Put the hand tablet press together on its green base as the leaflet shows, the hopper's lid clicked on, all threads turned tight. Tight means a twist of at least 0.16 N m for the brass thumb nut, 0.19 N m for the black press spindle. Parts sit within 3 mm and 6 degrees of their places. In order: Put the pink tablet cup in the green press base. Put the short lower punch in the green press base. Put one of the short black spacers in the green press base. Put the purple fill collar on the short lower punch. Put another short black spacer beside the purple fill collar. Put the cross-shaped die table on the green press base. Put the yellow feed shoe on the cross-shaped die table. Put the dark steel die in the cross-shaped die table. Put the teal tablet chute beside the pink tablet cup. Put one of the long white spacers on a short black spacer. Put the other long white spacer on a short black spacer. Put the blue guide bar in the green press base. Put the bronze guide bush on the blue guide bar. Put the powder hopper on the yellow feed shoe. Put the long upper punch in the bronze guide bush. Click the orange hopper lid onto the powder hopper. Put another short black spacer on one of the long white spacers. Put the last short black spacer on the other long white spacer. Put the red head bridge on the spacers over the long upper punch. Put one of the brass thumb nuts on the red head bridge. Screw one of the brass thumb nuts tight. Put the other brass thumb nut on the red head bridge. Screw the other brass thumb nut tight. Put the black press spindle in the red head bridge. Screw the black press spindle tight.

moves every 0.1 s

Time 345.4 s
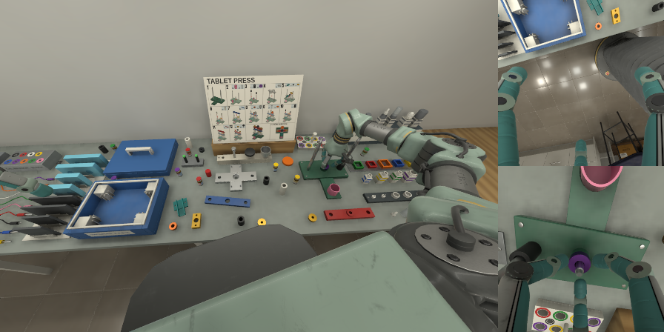C551 R594650375500600500404500527038t500472647i523513646m477512647e616571310 L398556276500600500595500531142t500582647i571459647m429459647e361522222

R487455459500497500500
R479454450500496500500i501501500m499501500
R469458445500495500500
R461464445499495500500
R452472447499494501500
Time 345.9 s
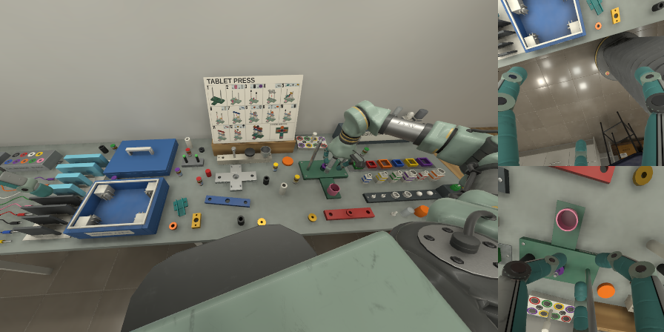C551 R583631353501600501402501521043t500470647i526515646m474515647e627561300 L398556277500600500595500531142t500582647i571459647m429459647e360522223

R446479449499494501500
R440487452499494501500
R437492456499494500500
R435498460499494500500e468520537
R433503463500493500500t500501500m501500500e459523543
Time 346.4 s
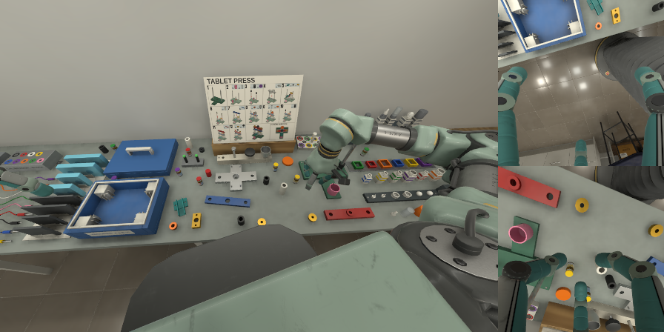C551 R559625334501600500401501512044t500470647i526515646m474515647e621565307 L398556277500600500595500531142t500582647i571459647m429459647e361522223

R432508467500493501500
R431513469500494501500
R431517472499494501500
R431520475499494500500
R432523478500495500500
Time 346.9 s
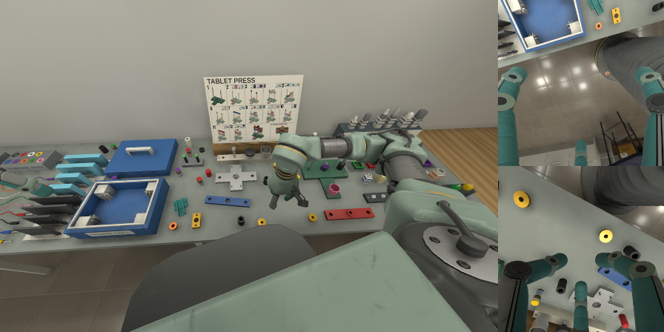C551 R523632318501600500400501501042t500471647i526515646m475515647e592579327 L398556277500600500595500531142t500582647i571459647m429459647e361522223

R434525481500495500500
R440526484500496501500
R449526488500497501500
R463523491500498501500
R477518495
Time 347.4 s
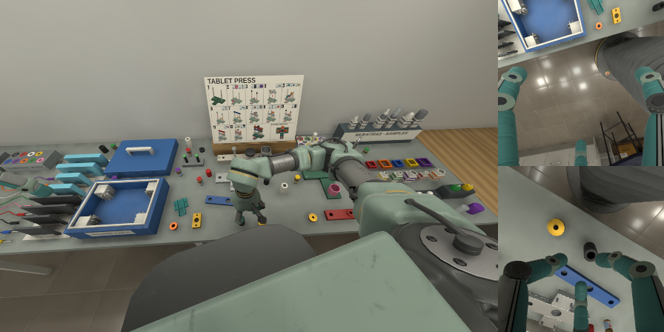C551 R497644311501600500400501495042t500471647i526515646m475515647e563591331 L399557276500600500595500531142t500582647i571459647m429459647e361522223

R490510497500499501500
hold
hold
R501499500
hold
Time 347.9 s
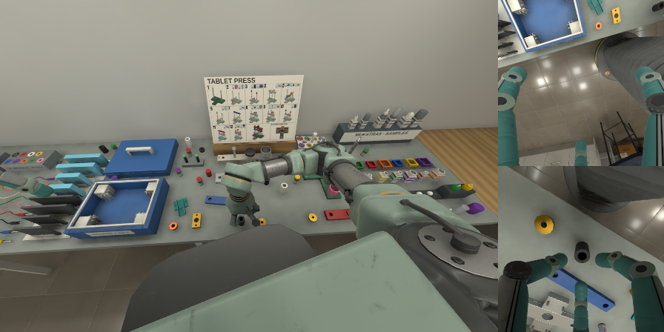C551 R494647311500600500400500494042t500471647i526515646m475515647e561594331 L399556276500600500595500531142t500582647i571459647m429459647e361522223

R501500500
R500506499
R500513499501500500500
R499522499
R499526499t500504500i497498500m504498500
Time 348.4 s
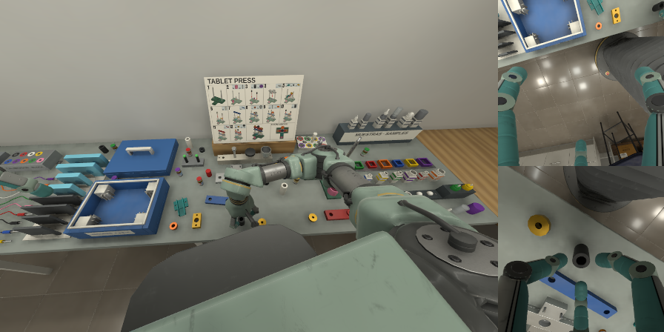C551 R493653311500600500400500494042t500471647i526515646m475515647e560596329 L399557276500600500595500531142t500582647i571459647m429459647e361522223

R500524500t500505500m505497500
R501518499t500505500i496498500
R501510500t500505500i496498500m505497500e501503498
Rt500505500m505497500
Rt500505500i496498500m505497500
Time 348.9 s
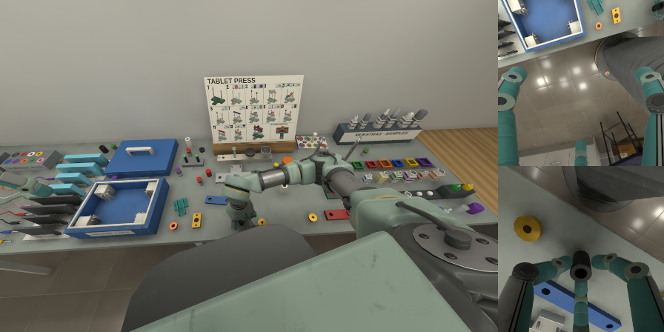C551 R493660311500600500400500494027t500480647i520512646m482510647e561600327 L399557276500600500595500531142t500582647i571459647m429459647e361522223

Rt500505500i497498500m505497500
Rt500500499i497498501m500499500
Rt500499499i499499500
R502499499t500505498i496498498m506496497
R502497499t500509497i493496496m511494495
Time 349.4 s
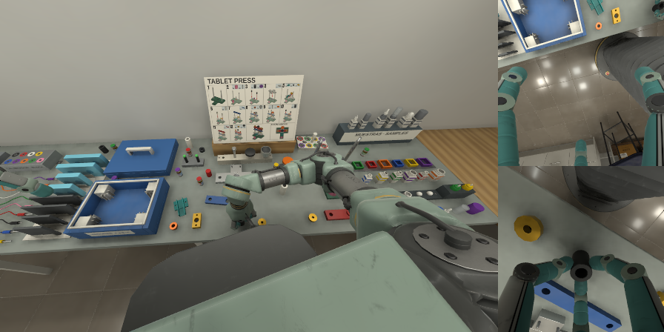C551 R493660311500600500400500494023t500481646i518511646m484510647e561600327 L399557276500600500595500531142t500582647i571459647m429459647e361522223

R501489499t500508498i495497497m509495496
R501478500t500506498
R504463502500502500500
R510452506500503500500
R520444514500505500500
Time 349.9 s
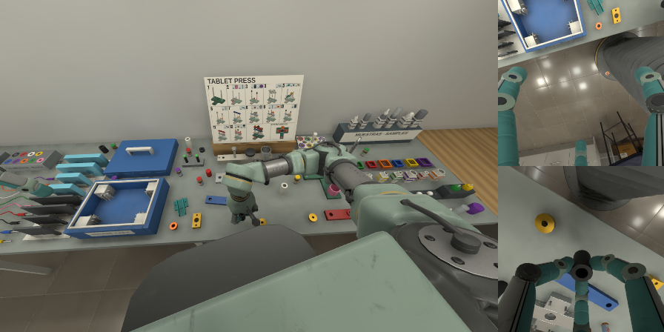C551 R495645313500600501400500497023t500482647i518511646m484510647e561593331 L399557276500600500595500531142t500582647i571459647m429459647e361522223

R530441522500507500500t500507497i493496497m508494496
R540443530500509500500i492495497m509493495
R546448535500509500500t500508497i492495496m510492495
R550454538499510500500
R552459539499510500500
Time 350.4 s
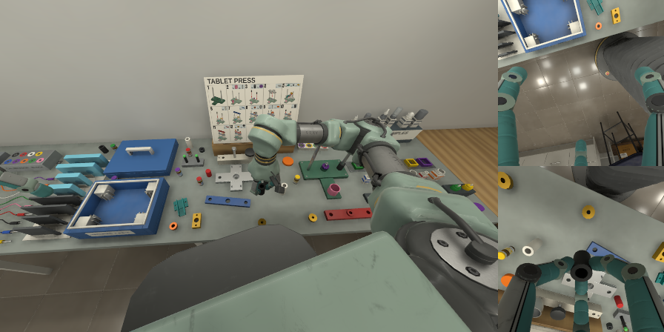C551 R514621328500600500401500511022t500482647i517510646m484510647e581575333 L399557276500600500595500531142t500582647i571459647m429459647e361522222

R553463541500511500500t500507497i494496497m508494496
R554467542501511500500t500506497i496497498m507495496
R556470543500511500500
R557473543500510499500
R558475544500510499500t500506498i495497498m506494497
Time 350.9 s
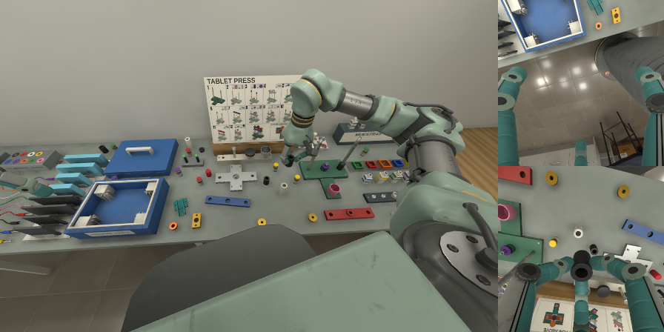C551 R540607348500600500404500528022t500481646i518510646m485510647e603562325 L398556276500600500595500531142t500582647i571459647m429459647e361522222

R558478544501510499500
R558481545500510500500
R557483544501509500500
R554487541501507500500t500507497i494496497m508494496
R548492536501506499500t500508497i493495497m509493496
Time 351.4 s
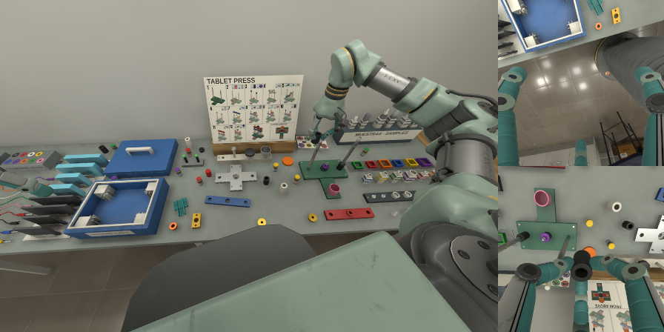C551 R566599369499600500409500541022t500481647i518510646m484509647e613554318 L398556276500600500595500531142t500582647i571459647m429459647e361522222

R536499527t500509496i492495496m510493495
R524503518501503499500i492495497
R512503508
Rt500506498i495496499m506494497
R500499499i495496498
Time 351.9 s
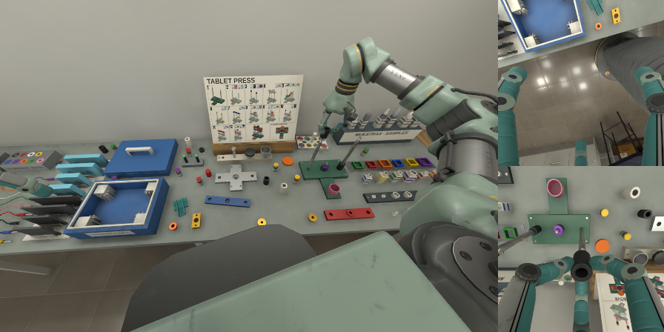C551 R575600376500600500411500545022t500481647i518510646m484509647e613553317 L398556276500600500595500531142t500582647i571459647m429459647e361522222

hold
Rt500507497
hold
hold
R499498498
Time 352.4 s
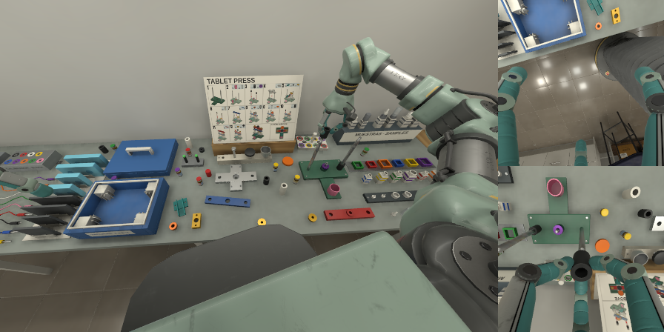C551 R575600376500600501411500545022t500481647i518510646m484509647e613553317 L398556276500600500595500531142t500582647i571459647m429459647e361522222

hold
hold
hold
R500505499
R499511499
R499517499
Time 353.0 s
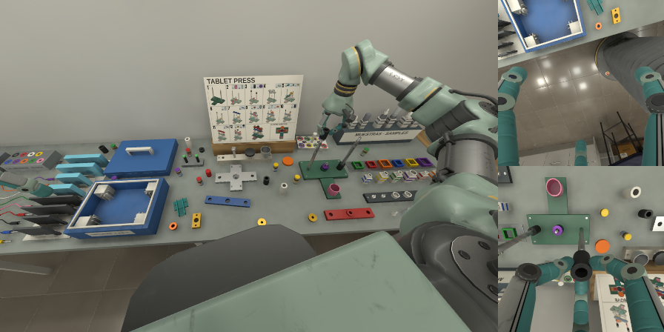C551 R574602376500600501411500545022t500481647i518510646m484509647e613554317 L398556276500600500595500531142t500582647i571459647m429459647e361522222

R499518499
R500519499
R500520498
R500527498
R501534498501500502500
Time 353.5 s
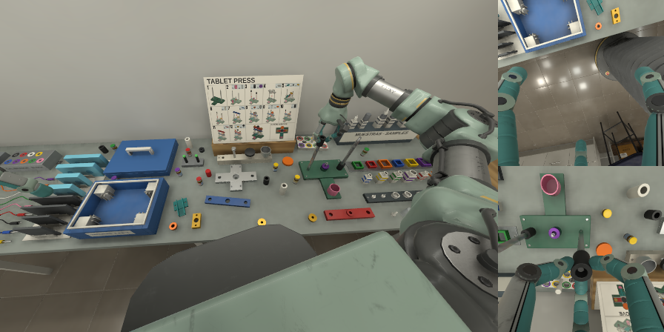C551 R574613376500600500411500545022t500481647i518510646m484509647e613559317 L398556276500600500595500531142t500582647i571459647m429459647e361522222

R501531498503500506500
R502521497505500511500
R503512497507500515500
R503509497508500516500
R502508497508500516500
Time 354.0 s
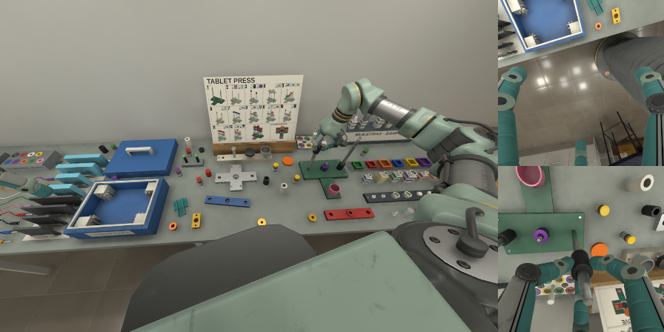C551 R575623375484598508412482544022t500482646i518511646m484510647e619565309 L398556276500600500595500531142t500582647i571459647m429459647e360522222

R502508497508500516500i495495497m508493496
R502508497508500516500t500505498
R502509497508500516500t500506498i494494496m509493495
R501510497508500516500i493492496m511492494
R501512497507500516500t500506498i492492495
